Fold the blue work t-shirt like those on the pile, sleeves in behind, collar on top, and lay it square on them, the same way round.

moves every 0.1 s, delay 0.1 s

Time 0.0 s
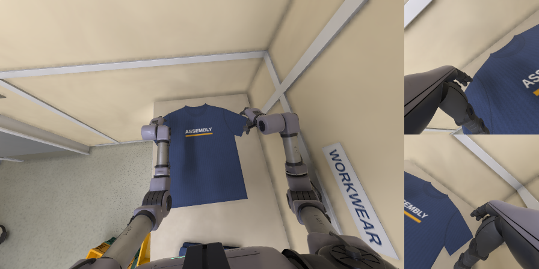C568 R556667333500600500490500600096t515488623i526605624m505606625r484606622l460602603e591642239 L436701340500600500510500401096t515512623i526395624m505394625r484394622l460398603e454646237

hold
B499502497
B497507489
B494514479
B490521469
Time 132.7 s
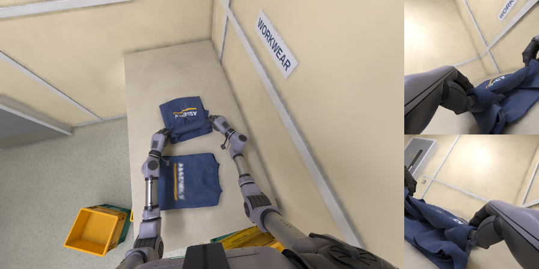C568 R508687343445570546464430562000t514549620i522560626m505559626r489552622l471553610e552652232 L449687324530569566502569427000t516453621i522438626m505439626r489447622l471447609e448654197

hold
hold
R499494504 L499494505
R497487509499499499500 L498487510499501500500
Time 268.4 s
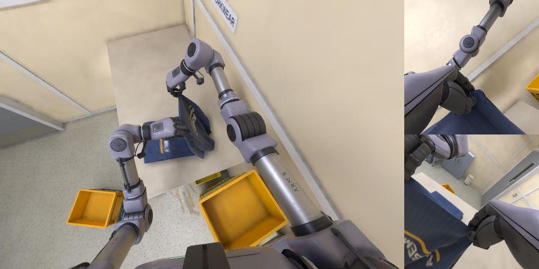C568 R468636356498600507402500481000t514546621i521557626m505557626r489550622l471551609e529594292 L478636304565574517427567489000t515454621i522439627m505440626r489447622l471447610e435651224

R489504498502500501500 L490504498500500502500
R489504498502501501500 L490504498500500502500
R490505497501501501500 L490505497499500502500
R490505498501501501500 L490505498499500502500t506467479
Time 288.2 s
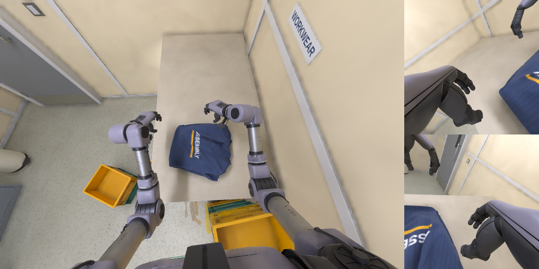C568 R509663341483598505440486579047t514516625i523577625m505578626r487577622l465578610e558647251 L438663329511599511480513403046t515484624i523422625m505422625r486422622l465422610e448650229

B501534454
B501537450
B501541445
B502544440
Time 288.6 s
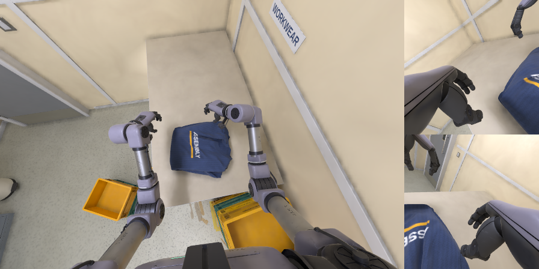C568 R510663341483598505440486579047t514516625i523577625m505578626r487577622l465578610e558647251 L438663329511599511480513403046t515484624i523422625m505422625r486422622l465422610e448650228

B502546437
B502550432
B502552430
B503554427
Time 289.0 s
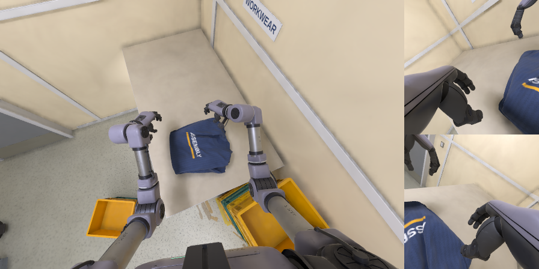C568 R509663341483598505440486579047t514516625i523577625m505578626r487577622l465578610e557647250 L438663329511599511480513403046t515484624i523422625m505422625r486422622l465422610e447650229

B504556423
B503556423
B503559419
B503560418
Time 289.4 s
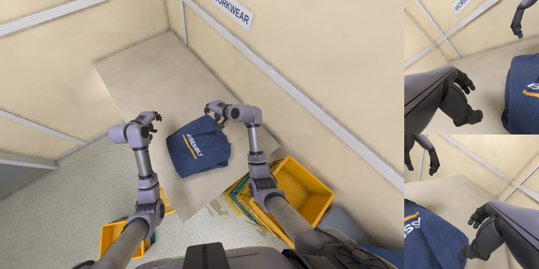C568 R509663341483598505440486579047t514516625i523577625m505578626r486577622l465578610e559647252 L438663329511599511480513403046t515484624i523422625m505422625r486422622l465422610e449650228

B504562415
B504563415
B504563416
B504562416
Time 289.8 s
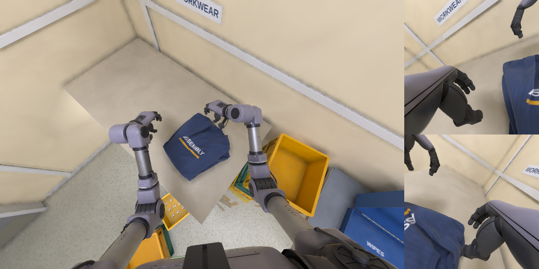C568 R509663341483598505440486579047t514516625i523577625m505578626r486577622l465578610e557647250 L438663329511599511480513403046t515484624i523422625m505422625r486422622l465422610e447650229

B504561416
B504560417
B504560417
B503561417
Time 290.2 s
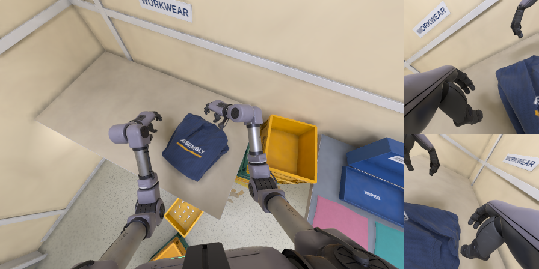C568 R510663341483598505440486579047t514516625i523577625m505578626r486577622l465578610e557647250 L438663329511599511480513403046t515484624i523422625m505422625r486422622l465422610e447650229

B503558421
B503557423
B503555425
B503553428
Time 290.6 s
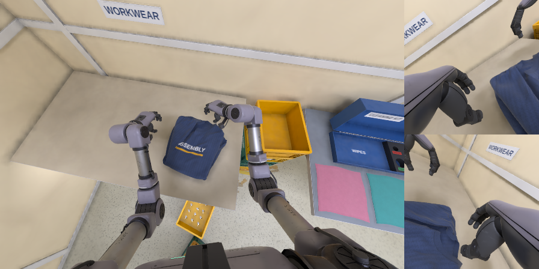C568 R509663341483598505440486579047t514516625i523577625m505578626r486577622l465578610e559647252 L438663329511599511480513403046t515484624i523422625m505422625r486422622l465422610e449650228

B502550432
B502548435
B502545438
B501541443
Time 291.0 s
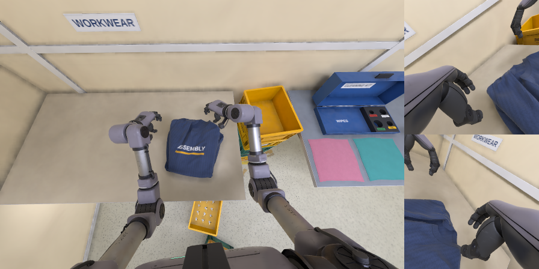C568 R509663341483598505440486579047t514516625i523577625m505578626r487577622l465578610e559647251 L438663329511599511480513403046t515484624i523422625m505422625r486422622l465422610e449650228

B501538448
B501535452
B501531458
B501528462
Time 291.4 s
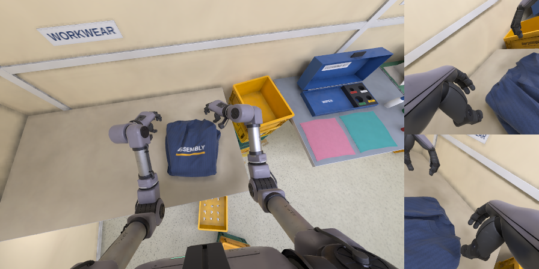C568 R509663341483598505440486579047t514516625i523577625m505578626r487577622l465578610e558647251 L438663329511599511480513403046t515484624i523422625m505422625r486422622l465422610e448650229

B500524468
B500520473
B500516478
B500512484
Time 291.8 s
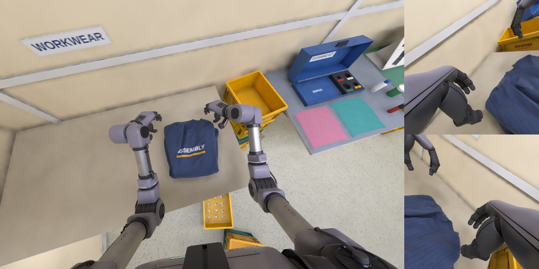C568 R509663341483598505440486579047t514516625i523577625m505578626r487577622l465578610e557647250 L438663329511599511480513403046t515484624i523422625m505422625r486422622l465422610e447650229

B500508489
hold
hold
hold
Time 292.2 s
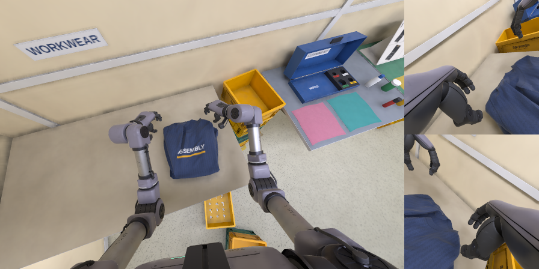C568 R509663341483598505440486579047t514516625i523577625m505578626r486577622l465578610e557647250 L438663329511599511480513403046t515484624i523422625m505422625r486422622l465422610e447650229

hold
hold
B499507505
B496521514
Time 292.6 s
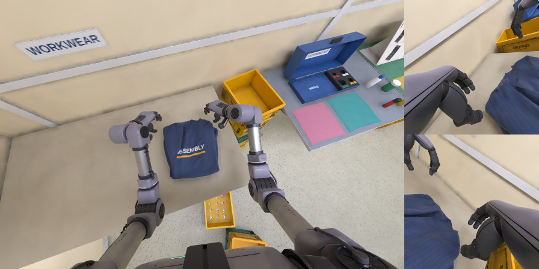C568 R510663341483598505440486579047t514516625i523577625m505578626r487577622l465578610e557647250 L438663329511599511480514403046t515484624i523422625m505422625r486422622l465422610e447650229

B493537524
B492546529
B492546530
B493538525
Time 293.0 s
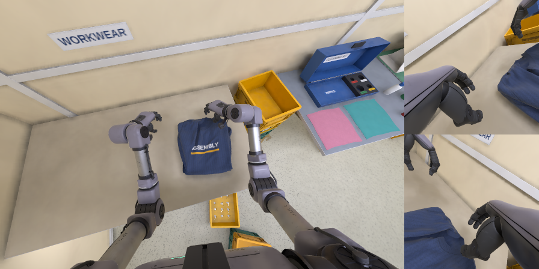C568 R509663341483598505440486579047t514516625i523577625m505578626r486577622l465578610e560647250 L437663329511599511480513403046t515484624i523422625m505422625r486422622l465422610e450650230

B495526517
hold
hold
hold
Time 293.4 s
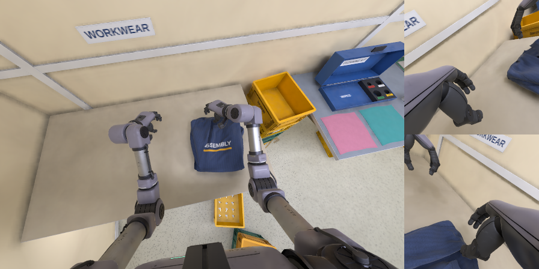C568 R509663341484599505440486579047t515516625i523577625m505578626r487577622l465578610e557647250 L438663329511599511480514403046t515484624i523422625m505422625r486422622l465422610e446650229

hold
hold
hold
R497509506498501500500
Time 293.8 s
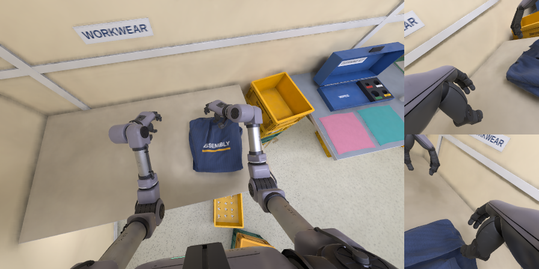C568 R509663341483598505440486579047t515516625i523577625m505578626r487577622l465578610e557647250 L438663329511599511480513403046t515484624i523422625m505422625r486422622l465422610e447650229

R494519512497502499500
R492521515496503499500
R494520514496503499500
R494519512497502499500
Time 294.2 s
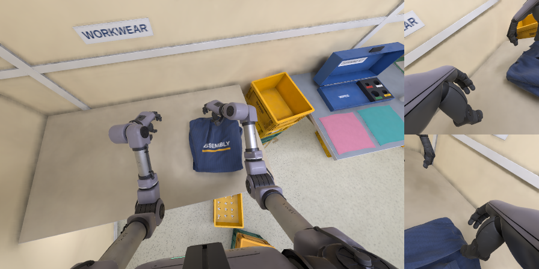C568 R507671346484599500443491582047t515516625i523577625m505578626r487577622l465578610e554645253 L438663329511599511480513403046t515484624i523422625m505422625r486422622l465422610e447650229

R495518511497502499500
R495517510497503499500
R497516508497503499500
R498515505497503499500
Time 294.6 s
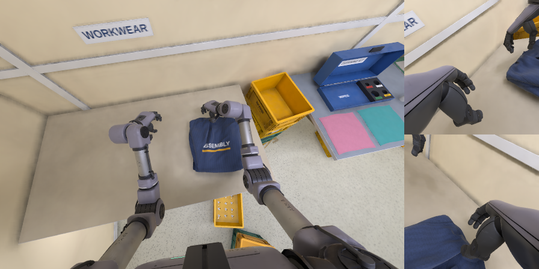C568 R505679350486599496446496584047t515516625i523577625m505578626r486577622l465578610e551642257 L438663329511599511480514403046t515484624i523422625m505422625r486422622l465422610e447650229

R498514503496503499500
R498513502
R500513501
R501514499
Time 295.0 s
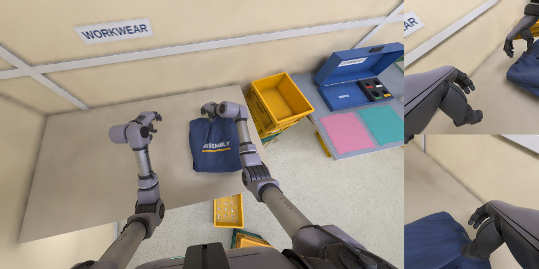C568 R504686351486599492448500586047t515516625i523577625m505578626r486577622l465578610e550641260 L438663329511599511480513403046t515484624i523422625m505422625r486422622l465422610e447650229

R500513500
R500511500
R500509500
R500508500
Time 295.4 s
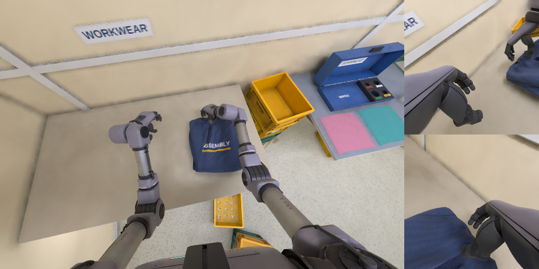C568 R504690351486599492448500586047t515516625i523577625m505578626r486577622l465578610e550641260 L438663329511599511480513403046t515484624i523422625m505422625r486422622l465422610e447650229

R500505500
hold
R500501500
Rt500503500i500498500m500498500r500498500l500499500
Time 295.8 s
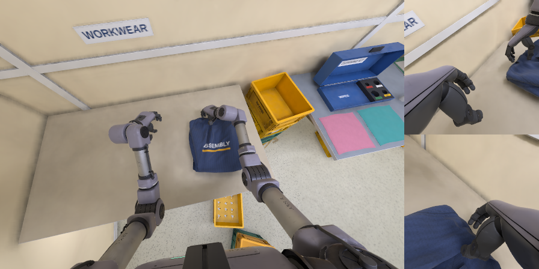C568 R504692351487599492448500586047t515516625i523577625m505578626r486577622l465578610e550641260 L438663329511599511480513403046t515484624i523422625m505422625r486422622l465422610e447650229

Rt501506500r500495500l501496500
Rt501514498i499493499m500496499r501494500l501494500
Rt500502500i500498500m500497500r500498500l500499500
Rt500506499i500496500m500497500r500498500l500498500
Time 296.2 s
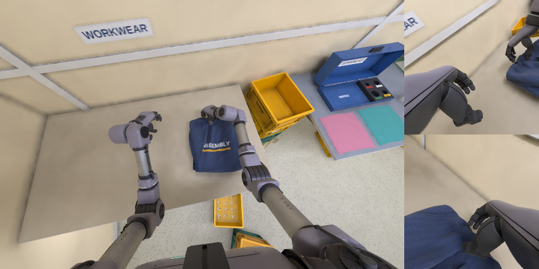C568 R504692351487599492448500586034t515525624i523573625m505574625r487572622l466573610e550641260 L438663329511599511480513403046t515484624i523422625m505422625r486422622l465422610e447650229

Rt500496500i500500501r500501500l500500499
Rt500499500r500498500l500499500
Ri500499500r500497500l501497500
Rt501513498i499493498m500497499r500494500l501494500
Rt502525493i499487496m500493498
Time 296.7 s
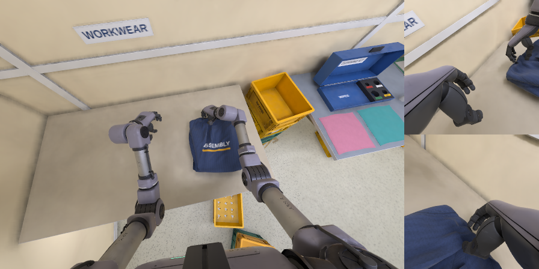C568 R504692351486599492448500586030t515526624i523570625m505572625r487569622l467570609e550641260 L438663329511599511480513403046t515484624i523422625m505422625r486422622l465422610e447650229

Rt503534487i499482495m500490497
Rt503529486i499483495m500490497r500497500l501497500
Rt502518491i499487496m500491498r500496500l501496500
Rt502511495r500495500l501495500
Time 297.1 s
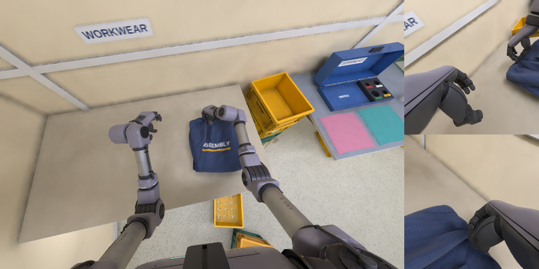C568 R504692351486599492448500586000t516552615i522560623m505561622r488565622l468566609e550641260 L438663329511599511480513403046t515484624i523422625m505422625r486422622l465422610e447650229

R500501500t502508497i499488496m500495500r500495500l501495500
Rt499478509i500505503m500504504r500500499l500500501
Rm500504503r500501500l500502500
Rt499483507i500504501m500502502r500499500l500499500
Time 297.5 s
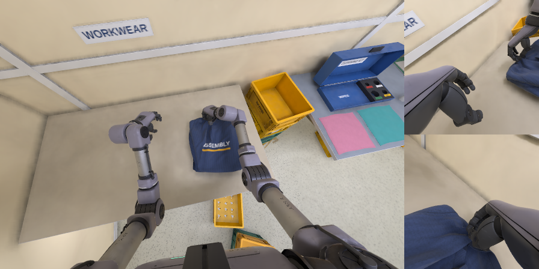C568 R504692351486599492448500586000t515545620i522559625m505560624r488561621l469562610e550641260 L438663329511599511480513403046t515484624i523422625m505422625r486422622l465422610e447650229

Rt500496502i500501500r500497500l501497500
Rt501507498i500496499m500498499r501494500l501494500
Rt502514496i499493498m500497498
Rt502520493i499490497m500495498
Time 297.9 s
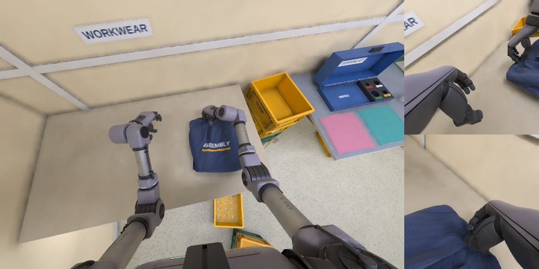C568 R504692351486599492448500586006t515538623i522559625m505560625r488557622l470558609e550641260 L438663329511599511480513403046t515484624i523422625m505422625r486422622l465422610e447650229

Rt503527486i499486494m500493497
Rt505530481i499482492m500491496
Rt505527482i498481491r500499500l500499500
Rm500492497
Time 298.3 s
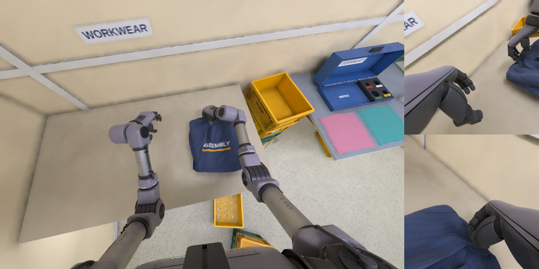C568 R504692351486599492448500586000t515552618i521556624m505555623r488556622l470557609e550641260 L438663329511599511480513403046t515484624i523422625m505422625r486422622l465422610e447650229

Rt500486506i500503501m500503502r500498500l500499500
Rt500490506i500500501m500500502r500495500l501496500
Rt500493505i500499501m500499502r500495500l501495500
Rt500499502i500497501m500497501r500494500l501495500
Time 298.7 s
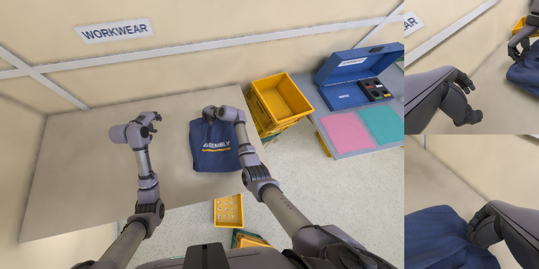C568 R504692351486599492448500586000t515543623i521557625m505556625r489552622l470554609e550641260 L438663329511599511480513403046t515484624i523422625m505422625r486422622l465422610e447650229

Rt500503500i500496500m500496500l501495500
Rt500504500i500495500m500495500
Ri499494500m500495500
Ri499494499m500494500
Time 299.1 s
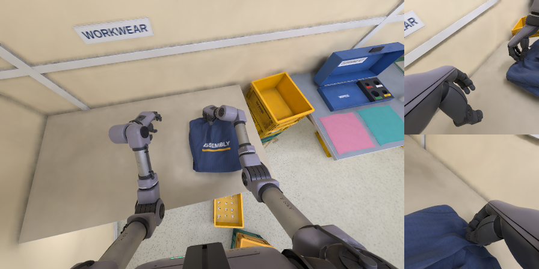C568 R504692351486599492448500586000t514543625i521554626m505552626r489547622l472548610e550641260 L438663329511599511480513403046t515484624i523422625m505422625r486422622l465422610e447650229

Rt501507498i499494498m500497498
Rt503525490i499487494m500493495
Rt506541479i498479490m500489493
Rt509547471i498474486m500486492
